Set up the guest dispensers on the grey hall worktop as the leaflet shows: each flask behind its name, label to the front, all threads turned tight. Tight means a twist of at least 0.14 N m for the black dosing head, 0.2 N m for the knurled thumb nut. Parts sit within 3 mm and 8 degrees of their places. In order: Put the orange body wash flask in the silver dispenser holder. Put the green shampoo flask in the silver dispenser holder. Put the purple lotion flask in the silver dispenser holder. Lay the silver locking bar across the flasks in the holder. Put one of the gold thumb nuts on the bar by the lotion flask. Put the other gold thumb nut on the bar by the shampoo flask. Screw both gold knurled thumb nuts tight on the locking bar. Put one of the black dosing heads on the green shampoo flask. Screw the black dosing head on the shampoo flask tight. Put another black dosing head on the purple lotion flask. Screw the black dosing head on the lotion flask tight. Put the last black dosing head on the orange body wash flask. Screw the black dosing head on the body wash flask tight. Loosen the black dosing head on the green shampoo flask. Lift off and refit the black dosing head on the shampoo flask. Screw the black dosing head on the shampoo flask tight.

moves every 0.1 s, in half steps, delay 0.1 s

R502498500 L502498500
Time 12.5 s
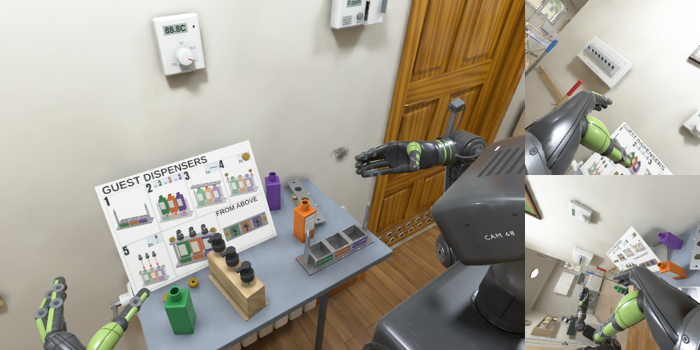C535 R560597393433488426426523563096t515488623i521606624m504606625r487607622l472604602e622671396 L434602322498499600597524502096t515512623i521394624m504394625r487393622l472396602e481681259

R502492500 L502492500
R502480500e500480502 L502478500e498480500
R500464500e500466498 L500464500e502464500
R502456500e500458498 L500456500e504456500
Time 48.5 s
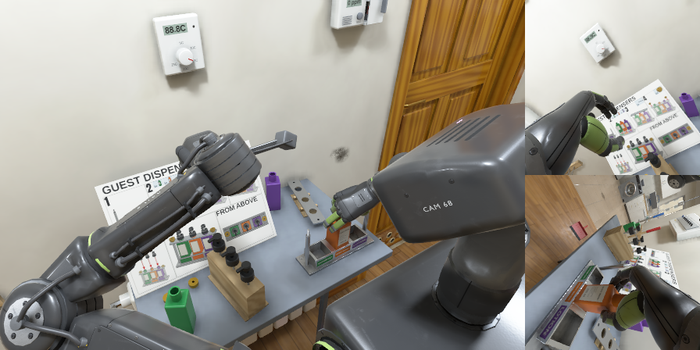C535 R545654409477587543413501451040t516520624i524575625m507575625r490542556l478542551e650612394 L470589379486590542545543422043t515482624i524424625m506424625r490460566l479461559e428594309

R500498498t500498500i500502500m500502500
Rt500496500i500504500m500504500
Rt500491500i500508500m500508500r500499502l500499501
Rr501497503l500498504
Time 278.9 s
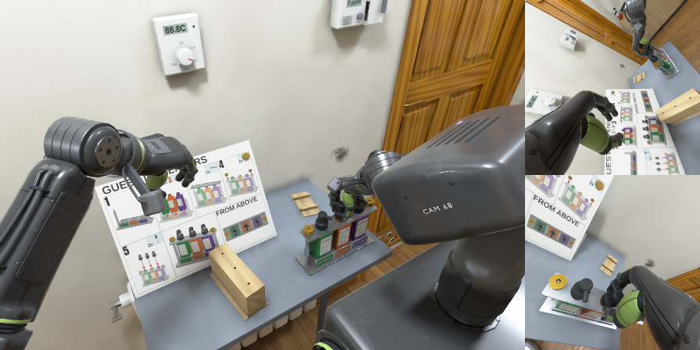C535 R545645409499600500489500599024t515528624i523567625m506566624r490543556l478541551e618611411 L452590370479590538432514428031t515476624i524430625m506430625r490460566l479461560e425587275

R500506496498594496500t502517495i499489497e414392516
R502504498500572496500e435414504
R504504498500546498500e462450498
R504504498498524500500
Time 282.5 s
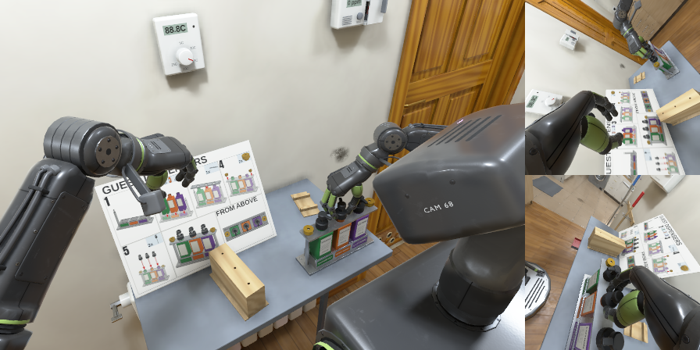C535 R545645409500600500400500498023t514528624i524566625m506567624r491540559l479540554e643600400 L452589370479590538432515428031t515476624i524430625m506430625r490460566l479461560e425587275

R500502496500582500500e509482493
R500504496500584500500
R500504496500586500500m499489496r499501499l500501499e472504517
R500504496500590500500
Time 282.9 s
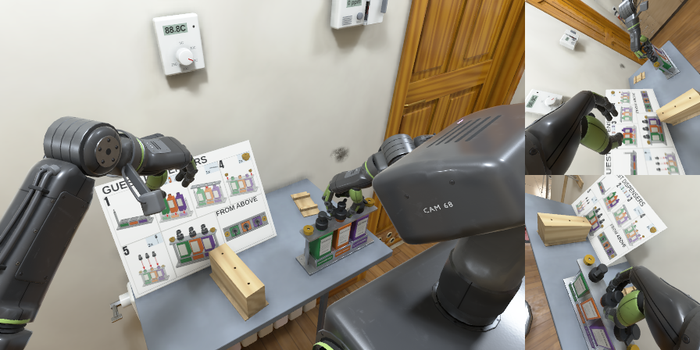C535 R545645409500600500418500557023t513528623i524566625m506567624r490541557l478541552e641598401 L452589369479590538432515428031t515476624i524430625m506430625r490460566l479461560e425587275

R500504498500598500500
R500504498500602498500t505522493r500501499l500500499e403476545
R500504498500602498500e390468540
R500504498500602498500e389468532
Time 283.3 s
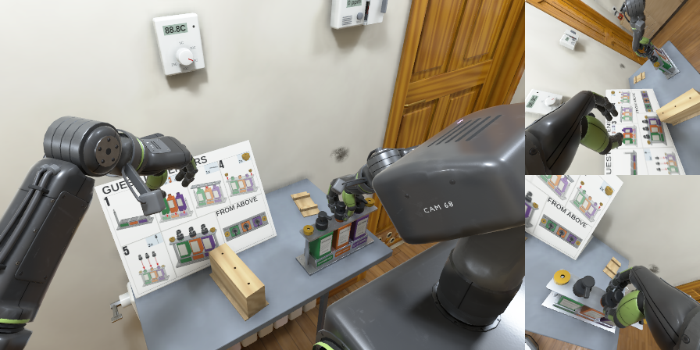C535 R544645409500600500478500598023t514528624i524566625m505567624r490542556l478542551e623593409 L452589370479590538432515428031t515476624i524430625m506430625r490460566l479461560e425587275

R500504498500602498500t503521493i498491497m500491497e388448516
R500504498500584498500t501509498i499496499m500496499e410432500
R502504498502560498500t500499500i500501500m500501500e438440492
R504500498500522500500t500497500i500502500m500502500e475454488
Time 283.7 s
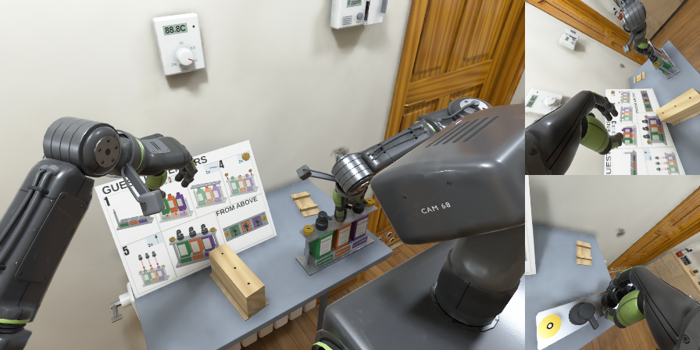C535 R544645409500600500538500592025t514528624i524567625m505568624r490543556l478542551e604581410 L452589370479590538432515428031t515476624i524430625m506430625r490460566l479461560e425587275

R504494498500484500500t501495500i500504500m500504500
R504490498500446502500t501491500i500508500m500508500r500499502l500500502
R504488498500418502500m501508501r500498506l500499503e585504488
R504490498500402502500m501503501r500499505l501498506e606524484
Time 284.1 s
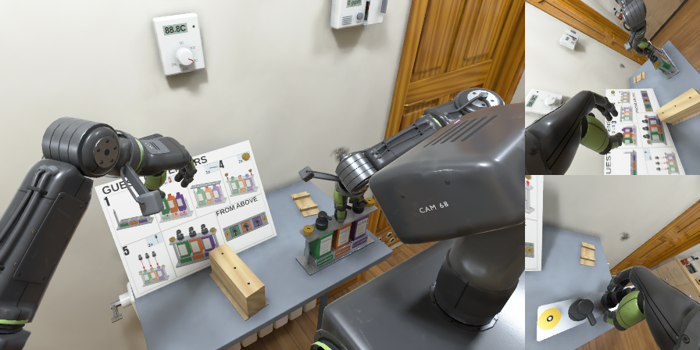C535 R544644409500600499504501600041t514519624i524575625m506576624r490541558l478541553e614579408 L452590370479590538432515428031t515476624i524430625m506430625r490460566l479461560e425587275

R504494498500398502500t500499501l501499504e613538476
R504496498502400502500i500500501r500500502l500500503
R502496498502402504500r500500502l500500502
R502496500500408504500r500500502
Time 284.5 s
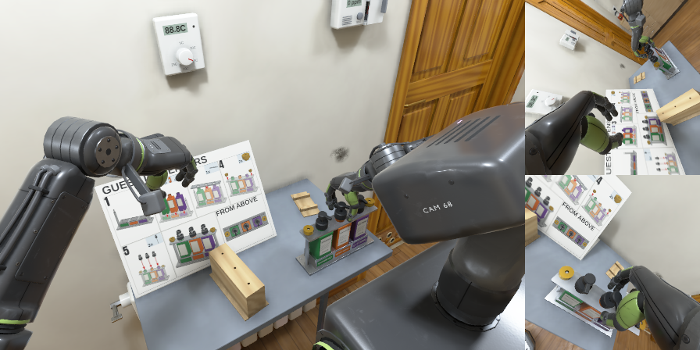C535 R545643408501600500434501575043t514518625i524576626m506576625r490541562l478540557e636587402 L452589370479590538432515428031t515476624i524430625m506430625r490460566l479461560e425587275

R502496500500416502500r500500502
R502496500500418502500r500500502l501500501
R502498500500420504500r500500502e515512491
R500498500500422504500
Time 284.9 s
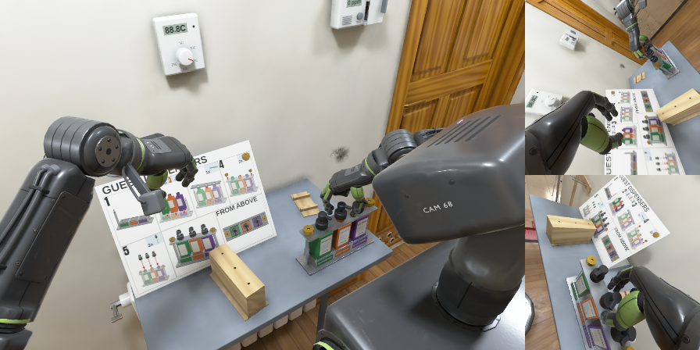C535 R545643408501600500402501522042t514518625i524576626m506576625r490541565l479540559e644592398 L452589370479590538432515428031t515476624i524430625m506430625r490460566l479461560e425587275

R500496502502420502500r500499501l500499501e487526515
R502498500502414500500
R502500500500408500500t501510500i500489500m500491500
R500504500500402502500t501504499i499497499m500499500
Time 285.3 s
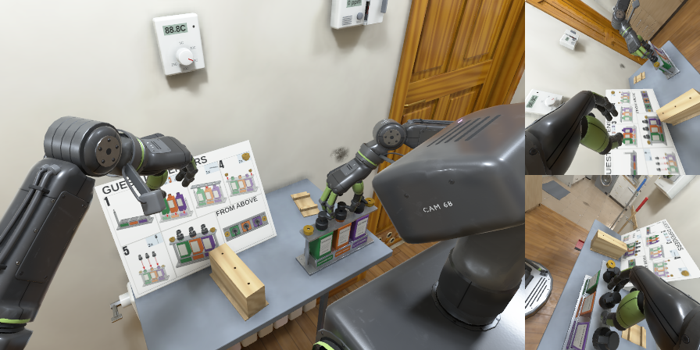C535 R545643409501600500409501459038t515520625i524573626m506573625r490540566l479539560e638597403 L452589370479590538432515428031t515476624i524430625m506430625r490460566l479461560e425587275

R500508498500408502500t501511498i499494499m500495499r500500498l500500498
R500510498500432502500t500504500i500494500m500495500r500500501l501500500
R500508498502458500500t500502500i500496500m500496500r500500501
R502504498502480500500t499496501i500501500m500499501l500500501
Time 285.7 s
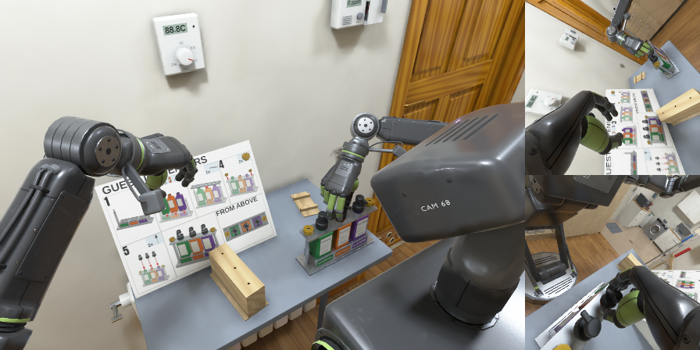C535 R545645409499600499442499419027t516526624i524567626m506568625r490540566l479539559e627600408 L452589370479590538432515428031t515476624i524430625m506430625r490460566l479461560e425587275

Rt500508498i499496499m500498499r500500499l500500499
Rt501519495i499491498m500494498r500500497l500500498
Rt502525491i499487496m499489495l501500497
Rt501523492r500500497
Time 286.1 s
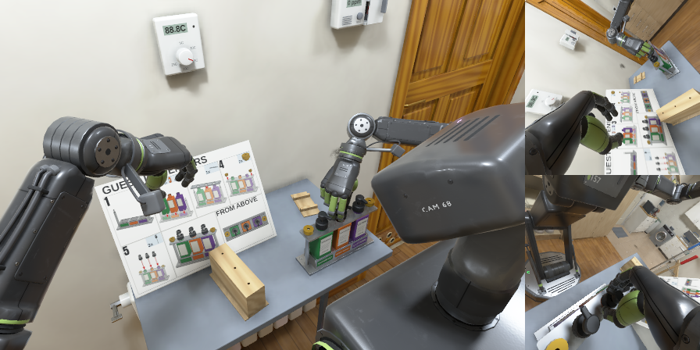C535 R545645409499600499444499417024t516528624i524567625m506567625r490540564l479539558e626600409 L452589370479590538432515428031t515476624i524430625m506430625r490460566l479461560e425587275

Rt501523493i498486496m499488496r500500497l501501497
R502498498500514498500r500500497
R502498498500532498500r500500497l500500498e523492490
R502500500502560500500t502524492m500489496r500500497l500500498
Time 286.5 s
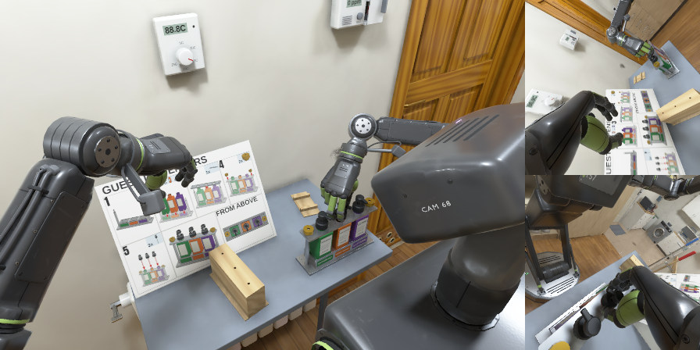C535 R545645409501600499435500424024t515527624i524565625m505567625r490540560l479540554e629599407 L452589370479590538432515428031t515476624i524430625m506430625r490460566l479461560e425587275

R502500500502586500500
R502500500500594500500
R502500498498592500500t504524492m500488495r500501498l500501498e549486468
R502500498500588500500
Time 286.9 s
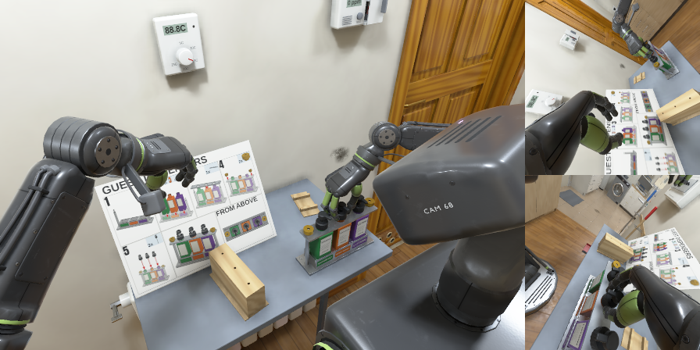C535 R545645409500600500402500481024t514528624i524565625m506567625r491540558l479540552e641597401 L452589369479590538432515428031t515476624i524430625m506430625r490460566l479461560e425587275

R502500498500582500500
R502500498500578500500r499501499l500501499
R502502496498578498500
R500502496498580498500
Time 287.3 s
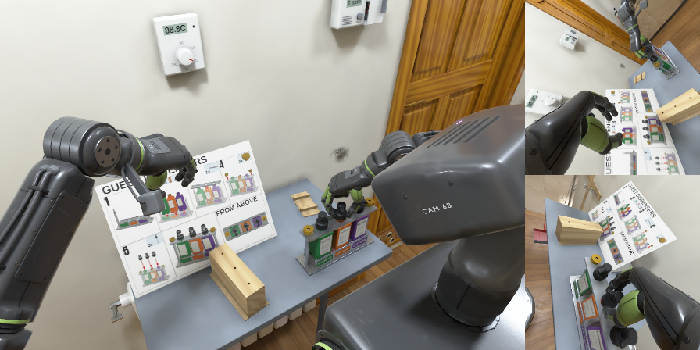C535 R545645409500600500408500540024t514528624i524566625m506567625r490541556l478541551e644595399 L452589370479590538432515428031t515476624i524430625m506430625r490460566l479461560e425587275

R500502496500584498500t504524492r500502500
R502502498500592498500
R502502498498596498500
R500504498498600498500
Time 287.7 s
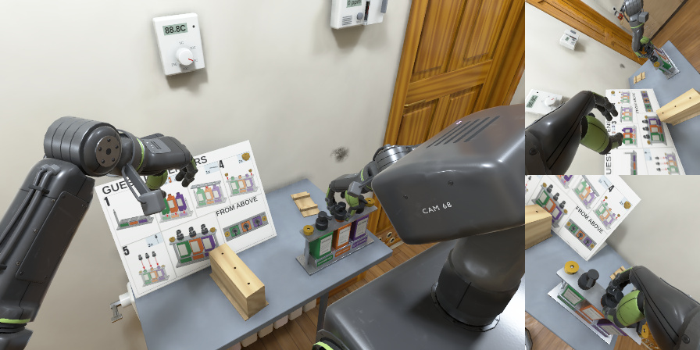C535 R544645409499600500454500589024t515527624i524565625m506567625r490543556l478541551e631591405 L452589370479590538432515428031t515476624i524430625m506430625r490460566l479461560e425587275

R500504498500602498500e382472535
R500502498498602496500e381462523
R502502498498592496500t503515496i499492498m500493498e397446506
R502502496498570496500t501503500i500499500m500499500e424446495
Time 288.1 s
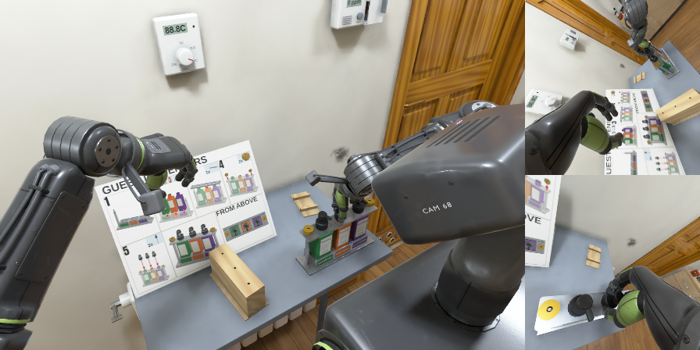C535 R544645409499600500525500597024t514527624i524565625m507567624r490543556l478541551e608583410 L452589370479590538432515428031t515476624i524430625m506430625r490460566l479461560e425587275

R502500496500538498500t500498500i500502500m500502500e453446486
R502496496498498498500t500497500i500504500m500503500
R504490496498460500500t501492500i500509500m500507500r500499501l500499501e531484489
R504488498498426500500t501492500i499510500m500509500r500498504l501497503e573502491
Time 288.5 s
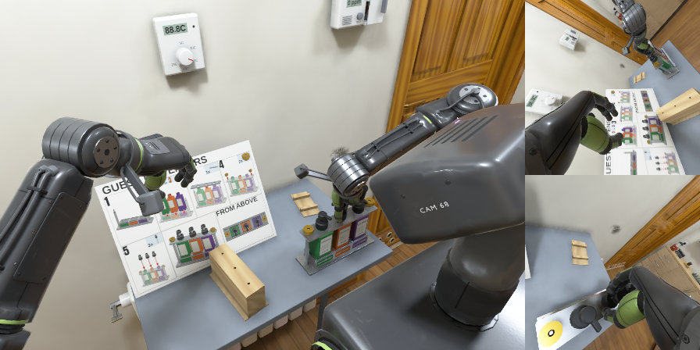C535 R544645409500600500527500596033t514523624i524570625m507572625r490543557l478541551e607575408 L452590370479590538432515428031t515476624i524430625m506430625r490460566l479461560e425587275

R506488499500406500500i499506500m500505500r500499504l500498505e601526489
R506492499500400502500t500498500m500501500r500499503e614540483
R504496498500400502500i500499500r500499505l500500502e611544474
R502498498500404502500r500499505l500501503
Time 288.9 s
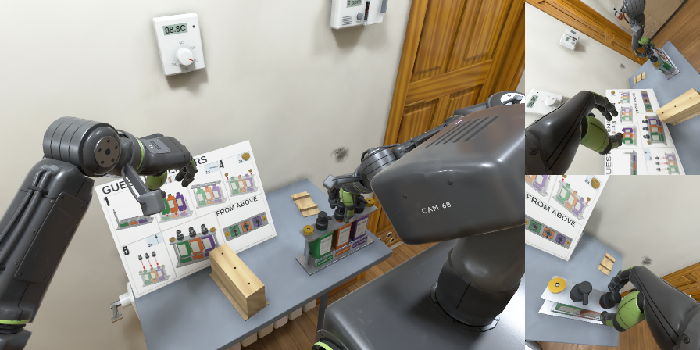C535 R544643409501600500456501590044t515517624i523576625m507576625r490541562l478539556e629582404 L452589370479590538432515428031t515476624i524430625m506430625r490460566l479461560e425587275

R502498498500408502500
R502496500500414504500r500500502l501500502e561530472
R502496500500420504500l501500501
R502496500500424502500l501500501
